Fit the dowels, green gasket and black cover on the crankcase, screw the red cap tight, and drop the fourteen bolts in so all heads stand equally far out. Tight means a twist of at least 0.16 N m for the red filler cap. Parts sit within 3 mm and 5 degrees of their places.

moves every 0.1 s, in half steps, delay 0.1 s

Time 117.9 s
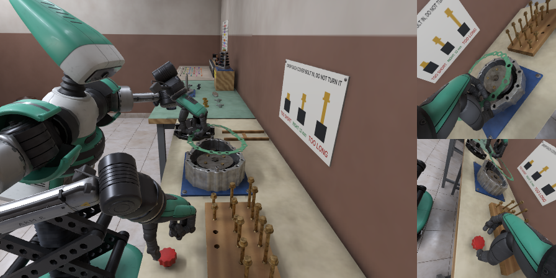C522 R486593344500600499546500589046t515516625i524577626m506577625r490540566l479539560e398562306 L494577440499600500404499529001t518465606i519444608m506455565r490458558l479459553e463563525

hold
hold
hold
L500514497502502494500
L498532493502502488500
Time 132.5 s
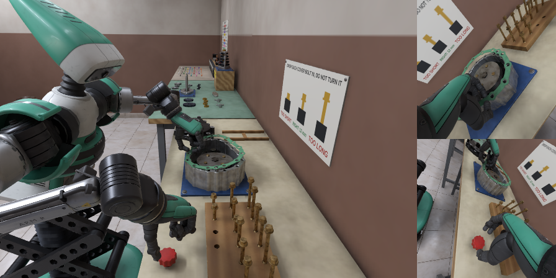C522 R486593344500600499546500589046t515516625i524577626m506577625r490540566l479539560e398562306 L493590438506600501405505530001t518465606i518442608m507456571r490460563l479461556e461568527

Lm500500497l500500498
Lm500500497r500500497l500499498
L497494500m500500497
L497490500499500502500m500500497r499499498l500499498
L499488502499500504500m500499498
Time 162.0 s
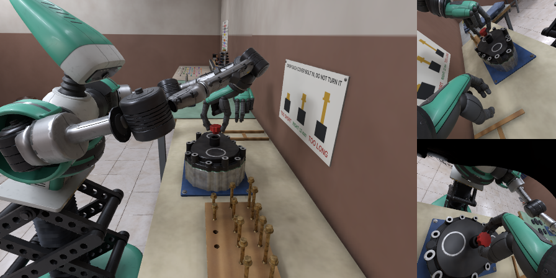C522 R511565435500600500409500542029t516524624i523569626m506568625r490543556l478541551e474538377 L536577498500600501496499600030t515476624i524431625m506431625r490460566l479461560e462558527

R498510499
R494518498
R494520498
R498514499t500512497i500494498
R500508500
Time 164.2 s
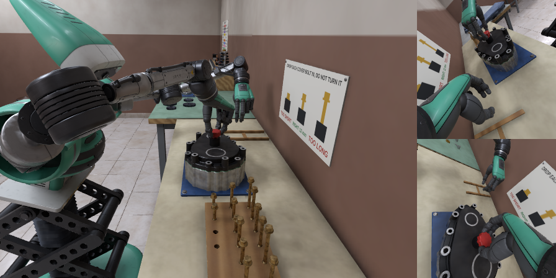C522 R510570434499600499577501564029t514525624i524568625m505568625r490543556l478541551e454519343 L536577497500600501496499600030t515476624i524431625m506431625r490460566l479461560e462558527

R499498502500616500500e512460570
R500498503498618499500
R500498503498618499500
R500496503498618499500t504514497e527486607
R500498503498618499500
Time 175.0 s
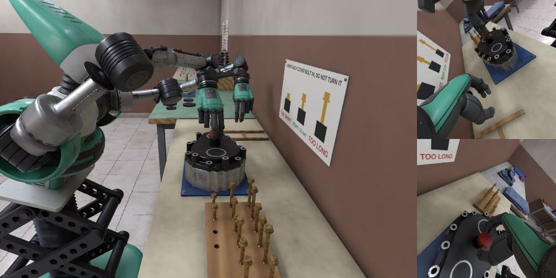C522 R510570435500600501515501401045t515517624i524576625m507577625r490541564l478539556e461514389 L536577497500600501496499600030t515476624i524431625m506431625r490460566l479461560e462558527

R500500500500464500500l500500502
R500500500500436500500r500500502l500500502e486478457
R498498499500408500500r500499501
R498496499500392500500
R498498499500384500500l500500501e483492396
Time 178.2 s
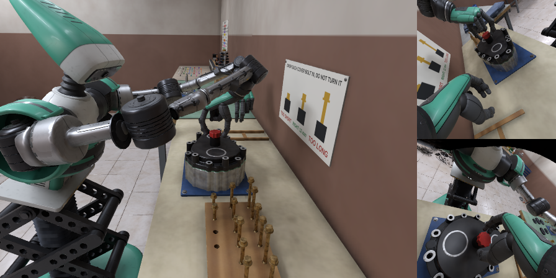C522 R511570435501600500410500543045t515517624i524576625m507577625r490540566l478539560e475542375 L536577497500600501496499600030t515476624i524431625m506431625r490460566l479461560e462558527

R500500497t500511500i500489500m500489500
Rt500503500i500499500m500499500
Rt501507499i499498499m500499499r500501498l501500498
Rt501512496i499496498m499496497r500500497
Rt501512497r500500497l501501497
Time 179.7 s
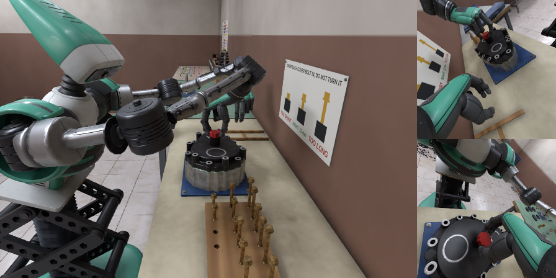C522 R511570434501600499430501571029t514525624i524569625m506569625r490541557l479541552e473542361 L536577497500600501496499600030t515476624i524431625m506431625r490460566l479461560e462558527

R498500499501618498500e454478393
R498500499503618500500i499493499r500501499
R498500499503618500500
R498500499503616500500e450450450
R499500502501614498500
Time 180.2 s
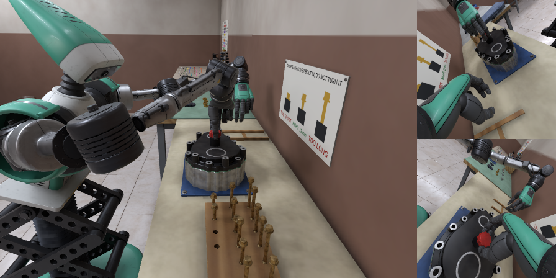C522 R511570434500600499522501597029t514525624i524569625m506569625r490542556l478542551e461535341 L536577497500600501496499600030t515476624i524431625m506431625r490460566l479461560e462558527

R499500502501612498500
R499498502500612500500e472426521
R499498502500612500500
R499498502498614499500e490424570
R499498502498616499500t504514497r500501500
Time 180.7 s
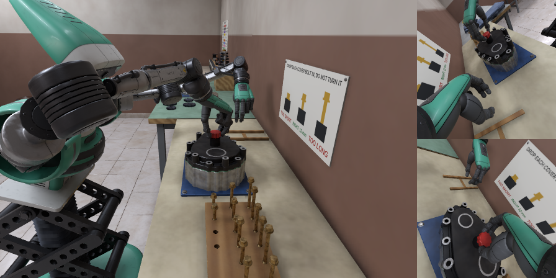C522 R510570434498600500593501537029t514525624i524568625m506569625r490542556l478542551e455518347 L536577497500600501496499600030t515476624i524431625m506431625r490460566l479461560e462558527

R500498503498618499500e515458599
R502498501498618499500
R502498501497618500500
R502498501497618500500
R500498503497620500500e515504612
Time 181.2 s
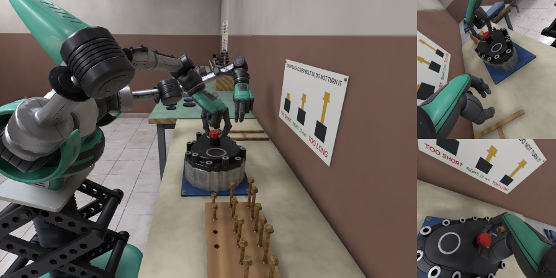C522 R510570434499600501581502442029t514525624i524568625m506569625r490543556l478542551e460512372 L536577497500600501496499600030t515476624i524431625m506431625r490460566l479461560e462558527

R500498503497610500500e507506603
R502498501497592500500
R500498500498566499500
R500498500500534500500
Rt506514497
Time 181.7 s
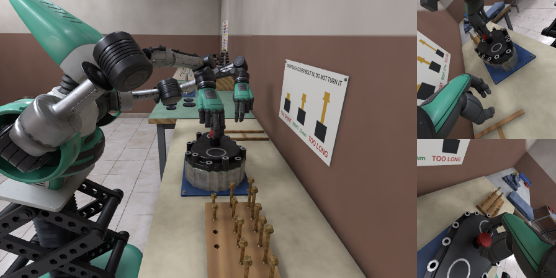C522 R510571435500600501517501401029t514525624i524568625m506569625r490543556l478542551e462514388 L536577498500600501496499600030t515476624i524431625m506431625r490460566l479461560e462558527

R500498500499502502500
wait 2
Rt503511498i499494499m500495499
Rt501504499i500498499m500498499
Rt500499500i500501500m500501500
Rt500499500
Rt500499500i500502500m500502500
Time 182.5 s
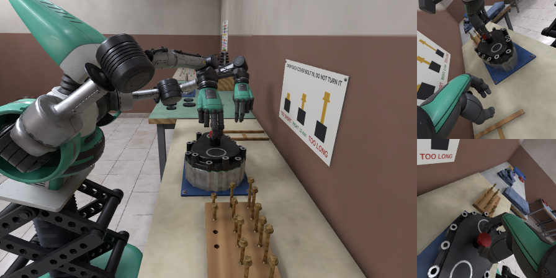C522 R510571435500600500515500401031t514523624i524569625m506570625r490543556l478542551e462515389 L536577497500600501496499600030t515476624i524431625m506431625r490460566l479461560e462558527

Rt501498500i500503500m500502500
Rt501495500i500506500m500505500r500500501l500500501
Rt501494500i500506500m500506500r500498503l500499504
Rt500496500m500504500l500499503
Rr500498506l501498505
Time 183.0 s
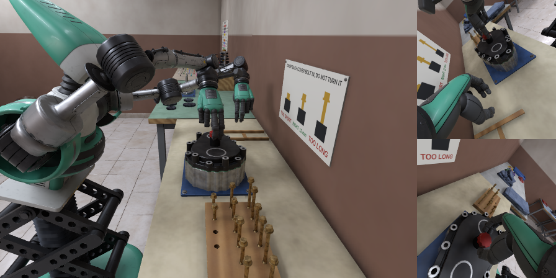C522 R511570435500600500515500401043t515518624i524576625m506576625r490542558l478541553e462515389 L536577497500600501496499600030t515476624i524431625m506431625r490460566l479461560e462558527

Rr500499505l500500503
Rr500500504l500500503
R498498499500496500500r500500502l500500502
R498498499500476500500r500500502e492486485
R498498499500448500500r500500502
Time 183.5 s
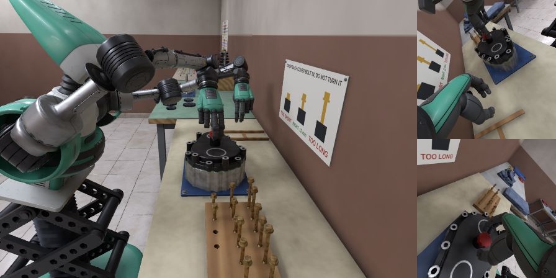C522 R511570435499600500517500402045t515517624i524577625m506577625r490541564l478540558e461514388 L536577498500600501496499600030t515476624i524431625m506431625r490460566l479461560e462558527

R498498499500418500500l501500501
R498498499500398500500r500500501e483480418
R500498500500388500500
R500498500500384500500l500499501e483500394
R498498499500384500500
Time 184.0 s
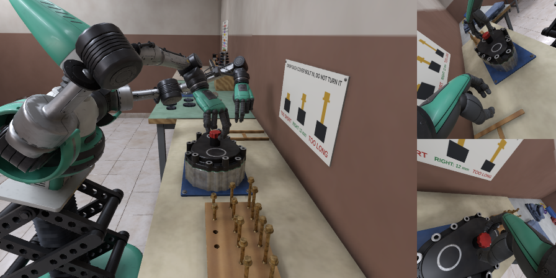C522 R511570435499600500582500443045t515517624i524577625m506577625r490540566l479540559e458510367 L536577497500600501496499600030t515476624i524431625m506431625r490460566l479461560e462558527

R498500499500384500500
R498500499502384501500e493550394
R500502497502384501500
R501500498502386501500
R501500498500388500500e508566447
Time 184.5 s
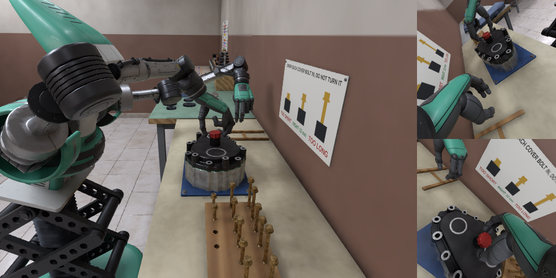C522 R510570434500600499592501539045t515517624i524577625m506577625r490540566l478539560e457523343 L536577497500600501496499600030t515476624i524431625m506431625r490460566l479461560e462558527

R501500498500390500500
R501500498502390501500
R501502498500388503500
R503502500500384503500e547556540
R502502501500382503500
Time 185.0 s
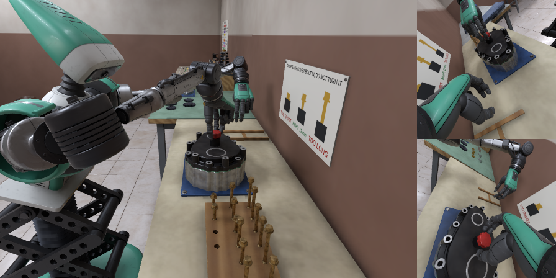C522 R510570434501600499520501598045t515517624i524577625m506577625r490540566l478539560e464538343 L536577497500600501496499600030t515476624i524431625m506431625r490460566l479461560e462558527

R500500503500382503500e550528584
R499500502499382502500
R499498502500384500500
R499500502499396502500e528500613
R499500502499414502500
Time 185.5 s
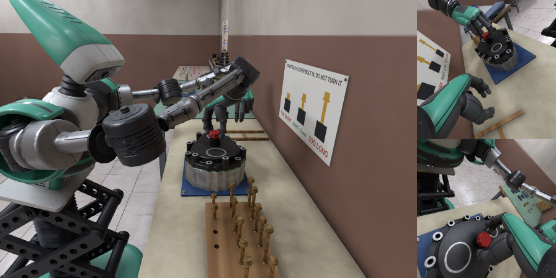C522 R511570434501600501428500570045t515517624i524577625m506577625r490540566l478539560e474543367 L536577497500600501496499600030t515476624i524431625m506431625r490460566l479461560e462558527

R499498502497444500500
R498500499497474500500
hold
hold
hold
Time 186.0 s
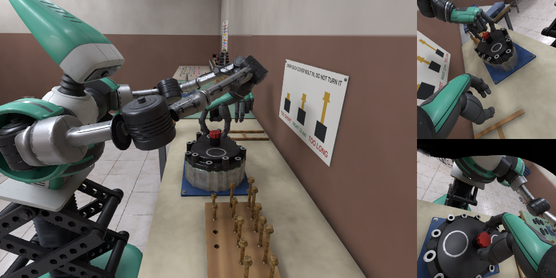C522 R511570434500600500409500542045t515517624i524577625m506577625r490540566l478539560e475542375 L536577497500600501496499600030t515476624i524431625m506431625r490460566l479461560e462558527

hold
Rt500504500i500496500m500496500
R501500498t500510500i500490500m500490500
Rt500509500m500491500
Rt500505499i499498499m500498499r500500499l500500499
R498500499t501507498i499498499m500497498r500500497l501500498
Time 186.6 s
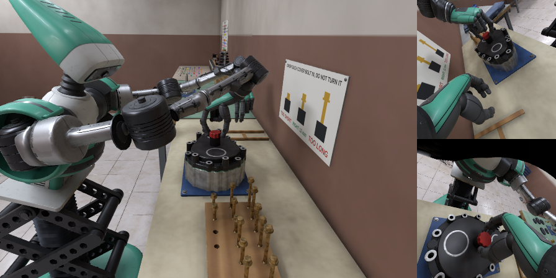C522 R511570434500600500410500543031t515524624i524570626m506570626r490540566l478539560e475542375 L536577498500600501496499600030t515476624i524431625m506431625r490460566l479461560e462558527

Rt501512497i499495499m500495498l501500497
Rr500500497
R498498499501504498500t501512498i499493499m500493499r500500497l501500497
R498500499501526498500m500493498r500500497
R500500500500554500500t501513497i499493498m500493498r500500497l501501498e492500441
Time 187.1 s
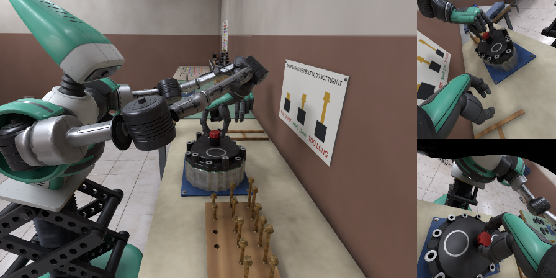C522 R511570434501600500410501545029t515526624i524569625m506570625r490540562l479539556e475543373 L536577498500600501496499600030t515476624i524431625m506431625r490460566l479461560e462558527

R500500500500586500500t501511497r500500497l500500498
R500500500500606500500t502513497l500500498e469494388
R498500499501616498500r500501497l500500498
R498500499501616498500
R500500500501616498500l500501499e449470415
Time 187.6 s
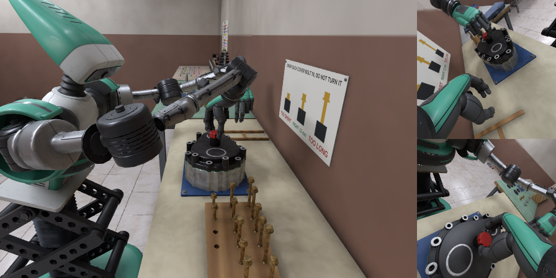C522 R511570434500600499471501596029t515526624i524569625m507569625r491541558l479539553e468541349 L536577497500600501496499600030t515476624i524431625m506431625r490460566l479461560e462558527

R500500500501616498500
R500500500501616498500r499501499l500501499e450442457
R500498500503612500500
R499498502503612500500
R499500502501612498500t501513497r500502499l500501500e479428532
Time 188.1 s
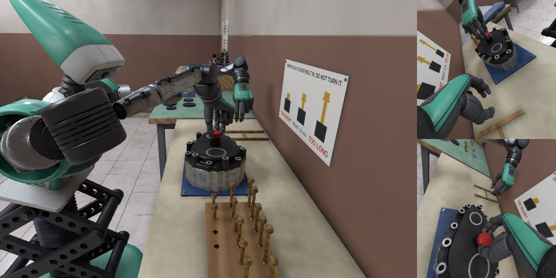C522 R510570434500600499563501578029t515526624i524569625m507569625r490542556l478541551e457527340 L536576498500600501496499600030t515476624i524431625m506431625r490460566l479461560e462558527

R500498503500614500500
R500498503500616500500e495428577
R500498503500618500500t501512497i499494499
R500498503498618499500t502513497m499493498
R502498501500618500500e522480607
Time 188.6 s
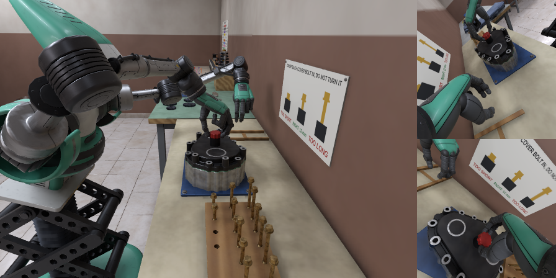C522 R510571434499600500599501490029t514525624i524569625m507569625r490543556l478542551e457512359 L536577497500600501496499600030t515476624i524431625m506431625r490460566l479461560e462558527

R500498500500618500500
R499498502500618500500t502514497m500494498
R499498502500618500500e515510607
R499498502500604500500
R499498502499584502500e509518570
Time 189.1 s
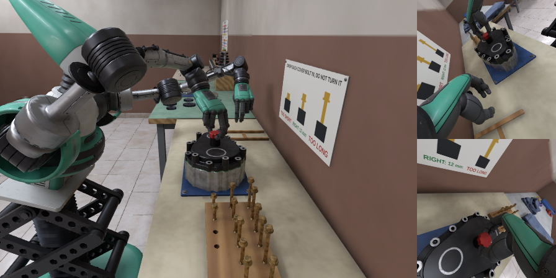C522 R511571435500600501545500411028t514525624i524568625m506569625r490543556l478542551e461513383 L536577498500600501496499600030t515476624i524431625m506431625r490460566l479461560e462558527

R499498502500552503500
R499498502502524501500
hold
hold
Rt504514497
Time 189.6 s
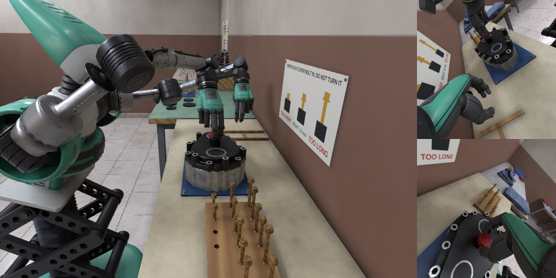C522 R511571435500600501515501401028t513526624i524569625m506569625r490543556l478542551e462515389 L536577497500600501496499600030t515476624i524431625m506431625r490460566l479461560e462558527

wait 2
Rt502508498i499496499m500496499
Rt500501500i500499500m500499500
Rt499499500i500501500m500501500
Rt500498500i500501500m500501500
Rt500498500i500502500m500502500
Rt500498500i500502500m500502500
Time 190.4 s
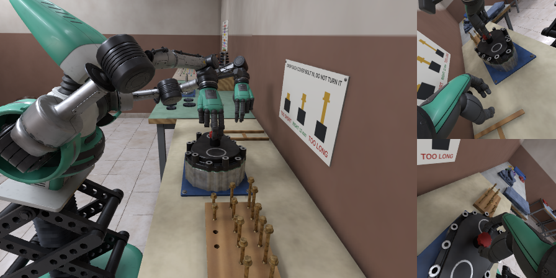C522 R511571435500600501515501401033t514523624i524571625m506572626r490543556l478542551e462515389 L536577497500600501496499600030t515476624i524431625m506431625r490460566l479461560e462558527

Rt500493500i500506500m500507500r500498502l500499501
Rt501494500m500505500r500499504l501497503
Rr500498507l501498505
Rl500499503
Rr500500504l500500502
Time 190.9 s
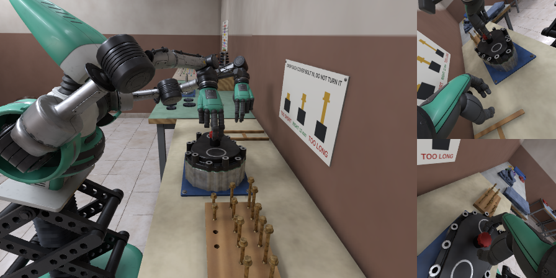C522 R511571435500600501515501401045t515517624i524577625m506577626r490541562l478539556e462515389 L536577498500600501496499600030t515476624i524431625m506431625r490460566l479461560e462558527

Rr500500502l500500502
R500500500500490500500r500500502
R500498500500468500500
R498498499500440500500r500500502l501500502
R498498499500414500500r500499501e485476435
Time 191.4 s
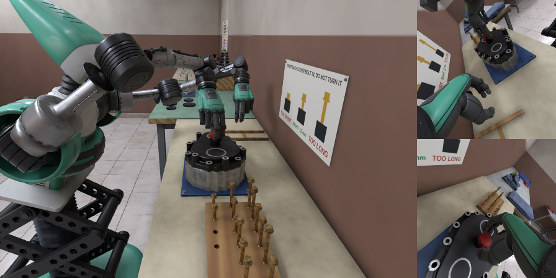C522 R511571435499600501535501406045t515517624i524577625m506577626r490541565l478539558e461513384 L536577498500600501496499600030t515476624i524431625m506431625r490460566l479461560e462558527

R498498499500398500500r500499501
R498498499500394500500l500500501e482488409
R498498499500392500500
R498500499500392500500
R498500499500392500500e490532397
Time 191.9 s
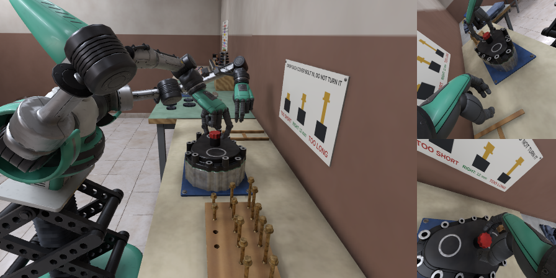C522 R510570435499600500596501471045t515517624i524577625m506577626r490540566l479539560e458512362 L536577498500600501496499600030t515476624i524431625m506431625r490460566l479461560e462558527

R500500497500392500500
R500498497500392500500e492552410
R500500497500392500500
R501500498502392501500
R503502497502392501500e514564465
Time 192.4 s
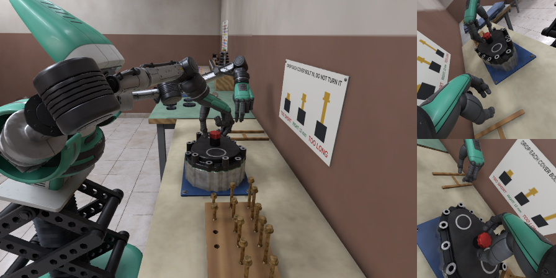C522 R510570435500600498580501560045t515517624i524577625m506577626r490540566l479539560e457526342 L536577497500600501496499600030t515476624i524431625m506431625r490460566l479461560e462558527

R504500498502392501500
R501500498502390501500
R501502498500390503500
R501502498499390502500e547542553
R502500501499390502500
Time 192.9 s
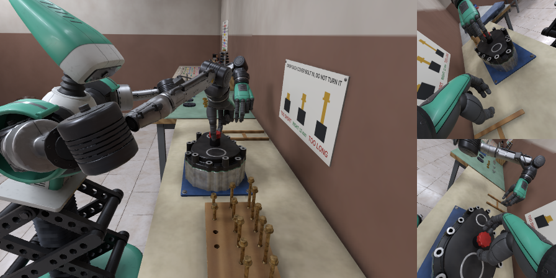C522 R511570434500600499499501600045t515517624i524577625m506577626r490540566l479539560e465540345 L536577497500600501496499600030t515476624i524431625m506431625r490460566l479461560e462558527

R499498502500390500500
R499500502500396500500e539516590
R499500502500412500500
R500500500499436502500
R500498500499466502500
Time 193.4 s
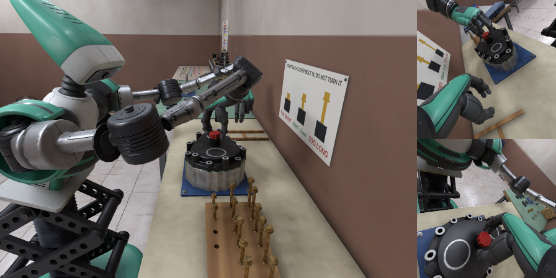C522 R511570434500600501427500569045t515517624i524577625m506577626r490540566l479539560e474543364 L536577498500600501496499600030t515476624i524431625m506431625r490460566l479461560e462558527

hold
hold
hold
hold
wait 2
R499498502t500505500i499495500m500495500
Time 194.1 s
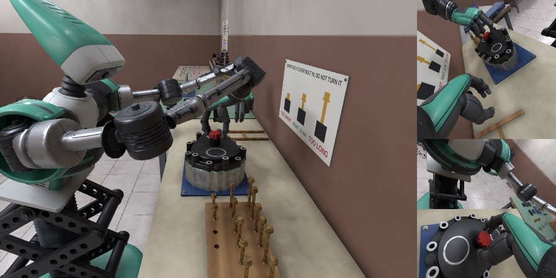C522 R511570434500600500424500565045t515517624i524577625m506577626r490540566l479539560e474543367 L536577498500600501496499600030t515476624i524431625m506431625r490460566l479461560e462558527

Rt500510500i499490500m500489500
Rt500506500i500494500m500494500
R499500502t500505499i500497499m500497499r500500499l500500499
Rt501509498i500496499m500497498r500500497l500500498
Rt501514497i499494499m500494498l501500497
Ri499494499r500500497
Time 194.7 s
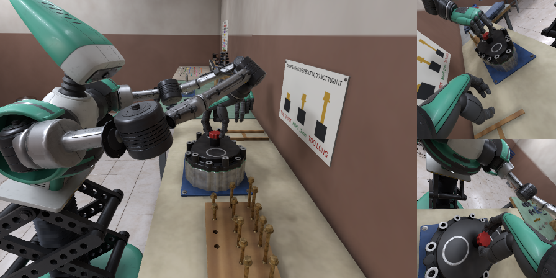C522 R511570434500600500424500565030t515525624i524570625m506569625r490540564l479539558e474543367 L536577497500600501496499600030t515476624i524431625m506431625r490460566l479461560e462558527

R499498502498504499500t501514497i499493498m500494498r500500497l501501497
R499498502500522500500m500494498r500500497e492494475
R498498499501546498500r500500497l500500498
R498498499501572498500r500500497l500500498
R498500499500590500500e469488416
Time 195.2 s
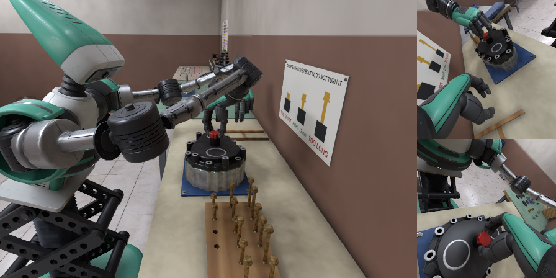C522 R511570434501600499445501584029t514525624i524569625m506568625r490540559l479540554e472543358 L536577497500600501496499600030t515476624i524431625m506431625r490460566l479461560e462558527

R500500500500598500500r500501498l500501498
R500498500501600498500
R499498502503600500500e458470435
R499498502503600500500r499501499l500501499
R499498502503600500500
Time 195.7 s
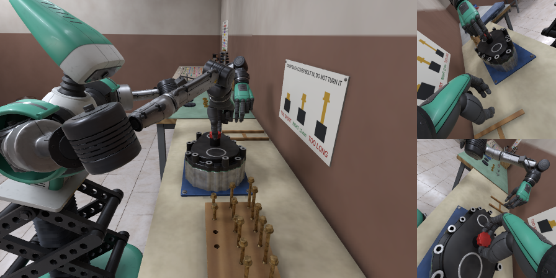C522 R511570434500600499527501596029t514525624i524569625m506568625r490541557l478541552e462536341 L536577497500600501496499600030t515476624i524431625m506431625r490460566l479461560e462558527

R499498502501600498500e465440492
R499498502500600500500t503514497i499494499m500495499r500501499
R499498504500598500500
R500496503501586498500e490444539
R500496503501568498500
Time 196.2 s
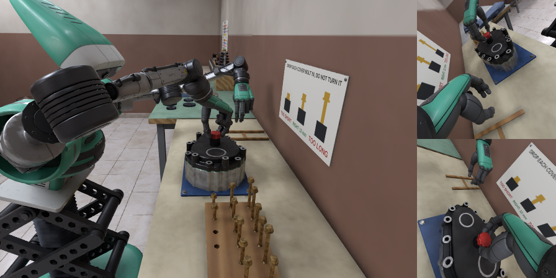C522 R510571434500600500589500545029t513525624i524569625m506569625r490542556l478541551e456522344 L536577497500600501496499600030t515476624i524431625m506431625r490460566l479461560e462558527

R500496503500542500500t505515497r500501499
hold
hold
hold
hold
R500498503500510500500t506521494i498491498m500492497
